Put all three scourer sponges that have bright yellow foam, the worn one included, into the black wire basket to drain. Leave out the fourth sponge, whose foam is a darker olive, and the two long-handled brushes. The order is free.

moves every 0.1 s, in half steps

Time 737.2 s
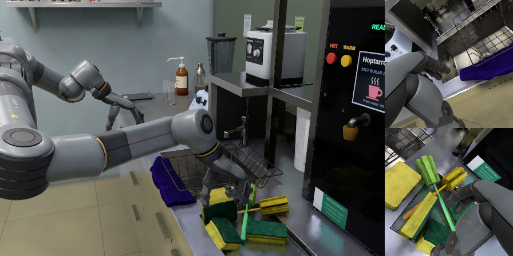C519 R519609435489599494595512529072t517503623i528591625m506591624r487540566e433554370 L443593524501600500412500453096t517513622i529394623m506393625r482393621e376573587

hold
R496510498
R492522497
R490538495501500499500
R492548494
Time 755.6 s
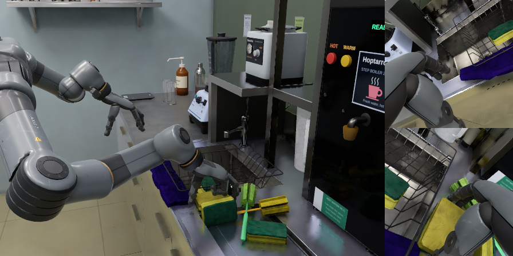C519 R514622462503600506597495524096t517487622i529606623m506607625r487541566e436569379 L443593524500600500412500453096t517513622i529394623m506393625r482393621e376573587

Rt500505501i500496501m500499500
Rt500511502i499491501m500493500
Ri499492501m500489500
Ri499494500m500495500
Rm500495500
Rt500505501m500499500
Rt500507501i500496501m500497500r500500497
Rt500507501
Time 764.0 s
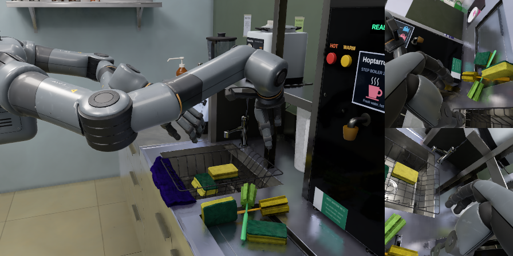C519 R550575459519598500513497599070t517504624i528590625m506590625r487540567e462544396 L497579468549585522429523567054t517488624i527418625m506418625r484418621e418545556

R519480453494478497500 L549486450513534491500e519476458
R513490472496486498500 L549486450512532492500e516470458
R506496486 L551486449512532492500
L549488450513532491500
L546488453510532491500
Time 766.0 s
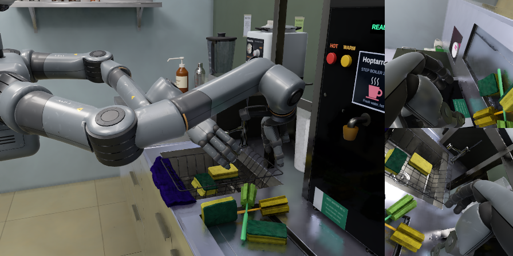C519 R553584451521598500501500600070t517504624i528590625m506590625r487540567e464554398 L518585446566574511471512595054t517488624i527418625m506418625r484418621e424543533

R500546500e500546500 L500546500e500546500
R500542500e500544500 L500542500e500544503
R500542500e500546500 L497544500e500544503
R500544500e500546500 L499544501e500544503
R500544500e500544500 L500542500e500544500
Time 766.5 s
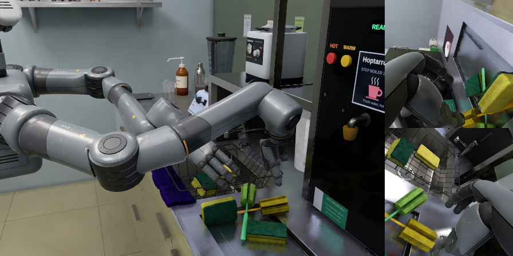C519 R553599451521598500501500600070t517504624i528590625m506590625r487540567e464567398 L518599446566574511471512595054t517488624i527418625m506418625r484418621e424556533

R500544500e499544499 L500544500e500544500
R499540499e500544500 L500540500e500542500
R500530500e500538500 L500530500e500534503
R499516501e500524500 L500516500
hold
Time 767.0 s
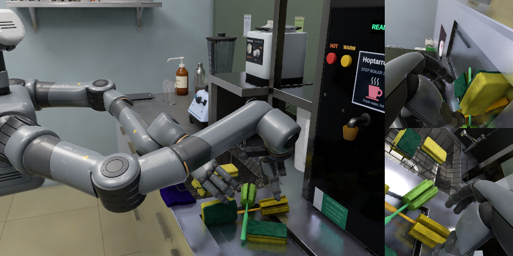C519 R553608451521598500501500600070t517504624i528590625m506590625r487540567e464577398 L518609446566574511471512595054t517488624i527418625m506418625r484418621e424566533

hold
hold
hold
hold
R500510500t500503500i500497500m500497500 L497512500t500496500i500504500m500503500r500504500
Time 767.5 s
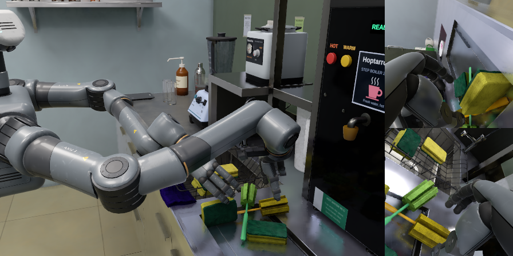C519 R553608451521598500501500600070t517504624i528590625m506590625r487540567e464577398 L518608446566574511471512595054t517488624i527418625m506418625r484418621e424566533

R500522500i500498500m500498500r500500499 L496524501t500493500m500502500
R501534501t500501500m500498500r500501500 L494534503t500499500i500502500m500502500r500502500e498510504
R501540501t500501500i500499500m500499500r500500499 L496540504t500496500i500503500m500502500r500501500e501508501
R500536500t500504500i500497500m500497500r500500498 L499538501t500501500i500501500e499502496
R500532500t500499500i500499500m500499500r500499500 L500534500m500501500e500502492
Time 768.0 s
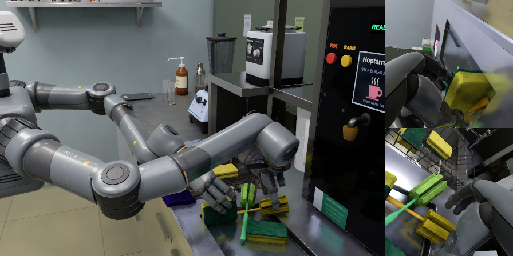C519 R553616451521598500501500600066t517506624i527588625m506588625r487540566e464581398 L517617447566574511471512595045t517484624i526422625m506421625r485421621e424568533

R500526500t500504500i500498500m500497500r500500499 L497528500t500501500e500506494
R499524501t500499500i500501500m500501500r500500501 L499526501
R500512500m500501500r500500501 L501514501
Ri500501500
hold
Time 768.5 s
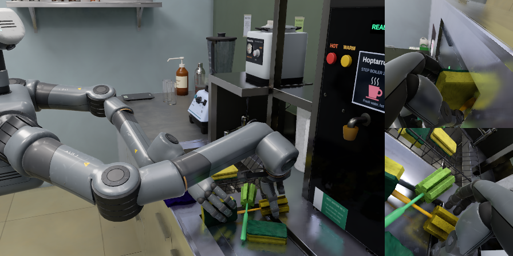C519 R553621451521598500501500600064t517507624i527587625m506587625r487540566e463582398 L517623446566574511471512595046t517485624i526422625m506422625r485422621e424570532

hold
Rt500501500i500497500m500497500 Lt500497500i500503500m500503500r500503500
Rt500507500i499492500m500492500 Lt500491500i499509500m500509500r501508500
Rt500511500i499488500m500488500 Lt500488500i499512500m500512500r501512500
Rt500510500i499488500m500488500 Lt500488500i499511500m500511500r501512500
Rt500509500i500495500m500495500 Lt500496499i500503499m500501499r501507500
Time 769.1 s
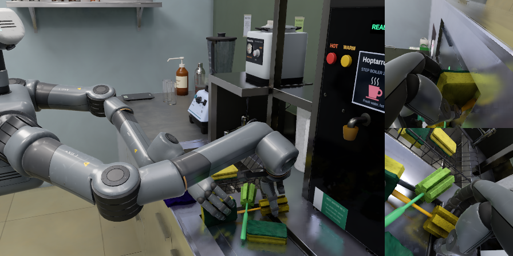C519 R553621451521598500501500600044t517516624i526576625m506576625r487540567e463582398 L517623446566574511471512595024t517474624i525433625m506433625r486433621e424570532

Rt500503500i500496500m500496500 Li500503500m500502500r500502500
Rt500499500i500499500m500499500 Lt500498500r500503500
Rt500502499i500497499m500496499r500501498 Lt500494499i500505499m500503500r500506500
Rt501508498i500496499m500496498r500500497 Lt501490498i500506498m500503499
Lt501488497i499507498m500504499
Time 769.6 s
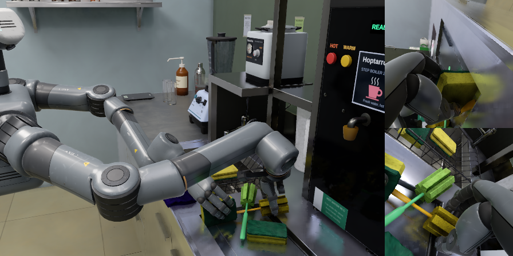C519 R553621451521598500501500600036t517519623i526572624m506572624r487541565e463582398 L517622446566574511471512595019t517472624i525437624m506435625r486439622e424570532

Rt500509499i500494500m500494499r500500497
Rr500500497
Rt500506499i500494499m500494499r500500497 Lr500502499
Ri500496499m500496499r500500497 Lm500502499
Rt500503500i500497500m500497500 Lt500494498
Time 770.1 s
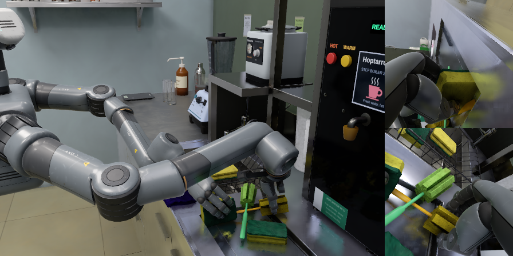C519 R553621451521598500501500600027t517524623i525567624m506568623r487540560e463582398 L517623446567574511471512595014t517468623i525439624m506437624r486441621e424570532

Rt500501500i500499500r500501498 Lt500495499i500503499r500502500
Rt499499500m500499500r500501500
Ri500499500r500501502 L500498500500502503500t500493498i500504499
Ri500500501m500499500r500500503 L500496500498500507500t501492498m500502500
Rt500501500r500499503 L500494503495500512500
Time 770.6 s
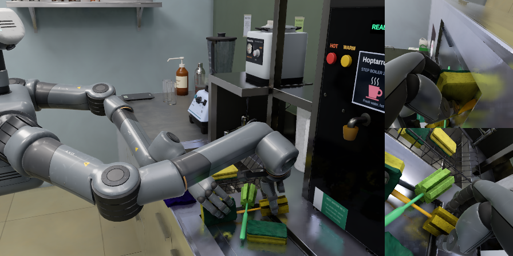C519 R553621451521598500501500600031t517520623i525568625m506568624r487541561e463582398 L517622446565576510471512595013t517468623i525439624m506437624r486441621e424568531

Ri500499500m500499500r500499503 L499494501493500517500i500504499
Rt500501500i500499499m500499500 L496496501494500514500t500492498i500505499m500503499
Rr500500502 L490496498497500511500
L486496499498500510500r500502500
Rr500500501 L482498498498500510500t501492498
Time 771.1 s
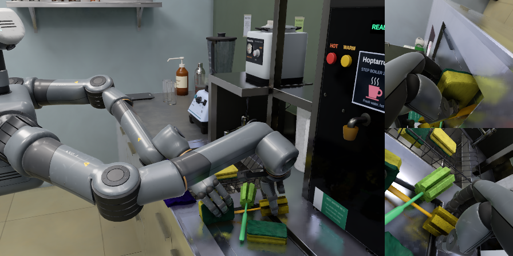C519 R553621451521598500501500600033t517519624i525569625m506569625r487540564e463582398 L516621446556583507470513595012t517467623i525439624m506438624r486441621e424562530

Rr500500501 L478498496497500508500
L478496496497500508500
Rr500500501 L479498498497500508500i500505498r500502499
L485498498498500507500
L492498500
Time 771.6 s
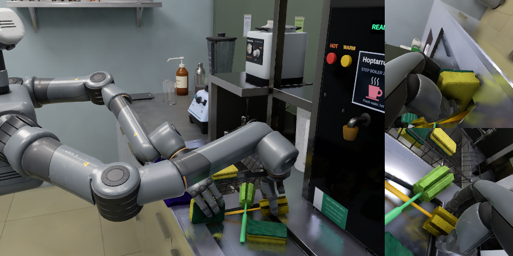C519 R553621451521598500501500600033t517519624i525569625m506569625r487540565e463582398 L510621445549587504469513594011t517467623i525440624m506438624r487443621e424559532

hold
hold
L496500501498500504500
L492498500497500511500
L486496499495500515500
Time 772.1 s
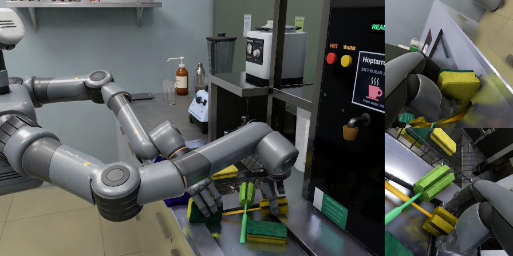C519 R553621451521598500501500600033t517519624i525569625m506569625r487540566e463582398 L509621445546589504469513594011t517467623i525440624m506438624r487443621e424558532

L482496498495500515500
L480496499495500515500
L480496499496500517500
L479494498495500512500e498490504
L478492496498500507500
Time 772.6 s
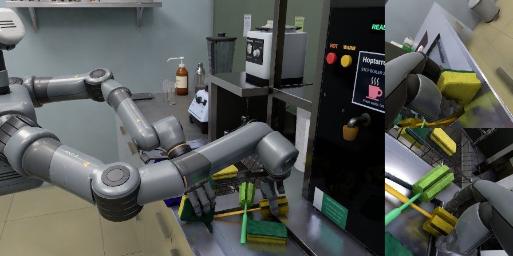C519 R553621451521598500501500600033t517519624i525569625m506569625r487540566e463582398 L503620445532595499467512593011t517467623i525440624m506439624r487443621e423556534

L478492496500500503500
L480492496
L489496499
hold
hold
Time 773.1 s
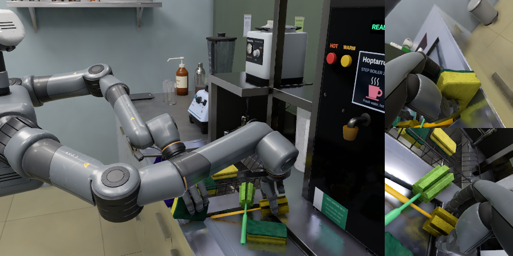C519 R553621451521598500501500600033t517519624i525569625m506569625r487540566e463582398 L499618444531595499467512593011t517467623i525440624m506439624r487443621e423553535

Rt500501500i500499500 L500490500
Ri500499500m500499500 L500478500
Rt500499500i500501500m500501500 L500472500500500497500
Rt500499500i500502500m500502500 L499468499502500493500
Rt500498500i500502500m500502500 L497462503505500488500
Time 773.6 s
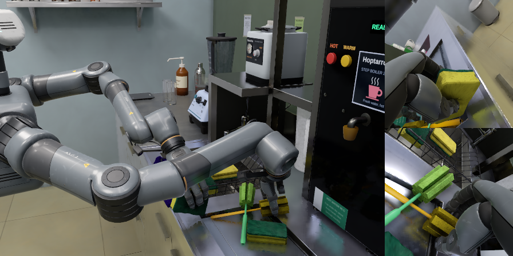C519 R553621451521598500501500600037t517517624i526570625m506571625r487540566e463582398 L499613444534594500467512594011t517467623i525440624m506439624r487443621e422551536

Rt500498500i500502500m500502500 L497456508507500483500
Rt500495500i501507500m500507500 L495456515507500481500
Rt500490500i501514500m500514499r500500501 L493462522507500481500e486466526
Rt500488500i501513500m500515499 L493474522505500485500e489478526
Rt500494500m500508500 L495482515503500489500e493490519
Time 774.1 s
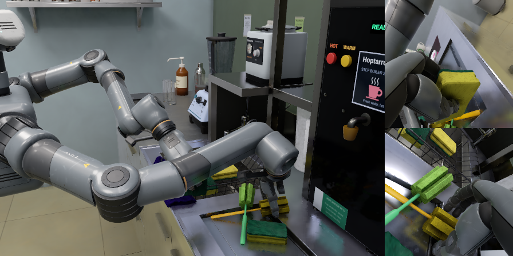C519 R553621451521598500501500600056t517509624i527581625m506582625r487540566e463583398 L499603448548588504469512594011t517467623i525440624m506439624r487443621e419542542

Rt500500499m500502500 L497494508e497498511
Rt500503500 L500500503e500500503
hold
hold
R499486501 L508500512
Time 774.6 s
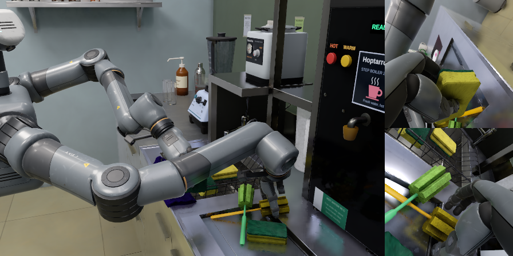C519 R553621451521598500501500600063t517507624i527586625m506587625r487540566e463582398 L499601450551586505469512594011t517467623i525440624m506439624r487443621e419542543

R500466500 L516500526501500499500
R500446500 L529498547502500496500
R499432499 L541498563503500494500e492490518
R491420487 L551498575506500495500
R480420472 L554498581506500495500
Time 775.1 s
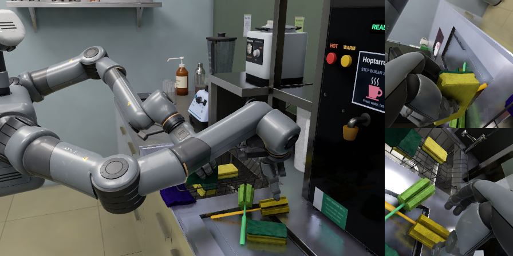C519 R553608451521598500501500600063t517507624i527586625m506587625r487540566e464577397 L506602461553584507470511595011t517467623i525440624m506439624r487443621e417540547

R467436454 L555498582506500495500
R459460443 L557498584506500495500
R464476449 L557500584506500495500
R478488466e477480469 L555500582506500495500
R489496485 L555506582507500493500
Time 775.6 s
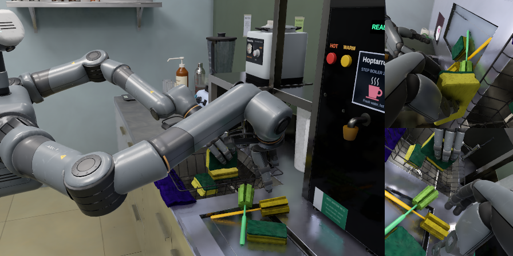C519 R544595438521598500501500600063t517507624i527586625m506587625r487540566e456571386 L524601486558581512470507595011t517467623i525440624m506439624r487443621e418545552

L553514579507500493500e507540510
L542534562507500493500e508540503
L528554540505500493500e510540499
L515570519503500494500e507538496
L504572507503500497500e507532493
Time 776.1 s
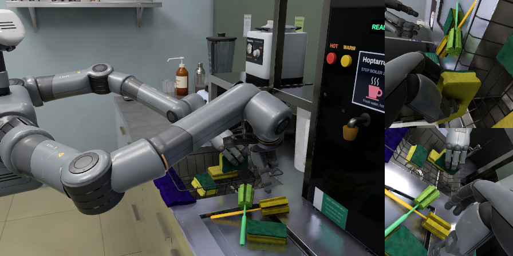C519 R543595437521598500501500600063t517507624i527586625m506587625r487540566e456570386 L534610501562577515470505595011t517467623i525440624m506439624r487443621e420557553

L500560500e506526492
L500546500e503518492
L499534499e503516494
L499524499e501516499
L499514501e500508500
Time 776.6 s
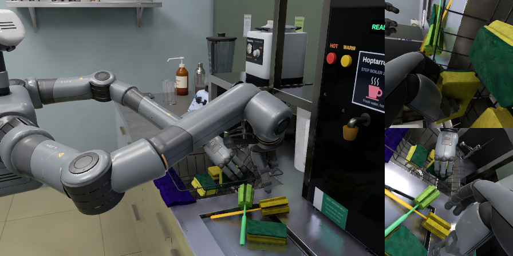C519 R543595437521598500501500600063t517507624i527586625m506587625r487540566e456570386 L534625501562577516471504596011t517467623i525440624m506439624r487443621e421562552

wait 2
L500498500
hold
Li500504499
Lt500497499i500499500m500498500r500496500
Lt500507501i501491501m500492501r499491500
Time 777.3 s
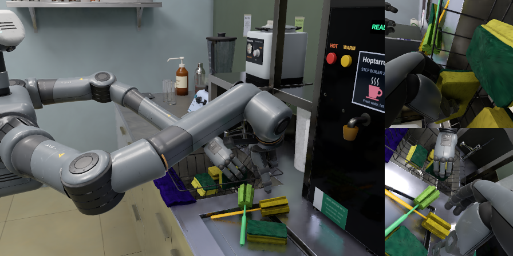C519 R543595437521598500501500600063t517507624i527586625m506587625r487540566e456570386 L534625501562577516471504596012t517467623i525439624m506438624r486442621e421563552

Lt499514501i501487501m500488501r499487500
Lt499514500i501488500m500489500r499490500
Lr499489500
Lt500504500i500497500r499494500
hold
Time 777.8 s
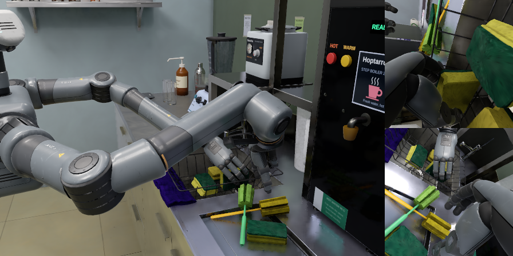C519 R543595437521598500501500600063t517507624i527586625m506587625r487540566e456570386 L534625501562577516471504596041t516482623i526425625m506424625r485425621e421563552

Lt500499500
Lm500501500
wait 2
L500484500
L500468500t500503500i500498500m500497500r500497500
L500448500t500508500i501493500m500492500r499492500
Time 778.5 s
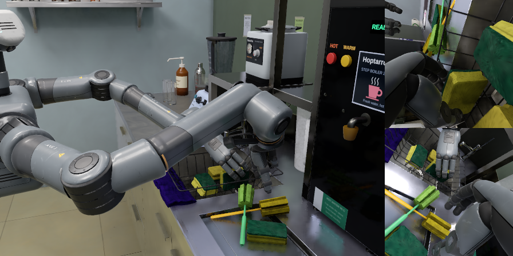C519 R543595437521598500501500600063t517507624i527586625m506587625r487540566e456570386 L534622501562577516471504596041t516482623i526424625m506425624r485424621e420561552

L499434499e494464505
L497420500e493458507
L494408503i500498500e489458512
L478406506e479446524
L458412511e467436538
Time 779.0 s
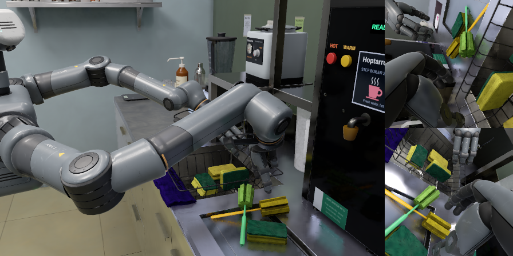C519 R543595437521598500501500600063t517507624i527586625m506587625r487540566e456570386 L531597502562577516471504596055t516489623i527417625m506417624r484417621e417549556

L440432517e456436550
L431454519e451442553
L443474517e458458540
L461488511e470474524
R500500500 L483496505
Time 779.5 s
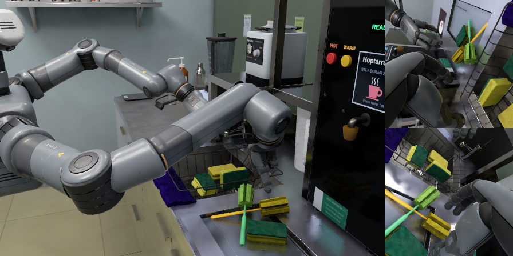C519 R543595437521598500501500600063t517507624i527586625m506587625r487540566e456570386 L517588506563576516471504596055t516489623i527417625m506417624r484417621e407536567

L494500503
L499502501
hold
hold
hold
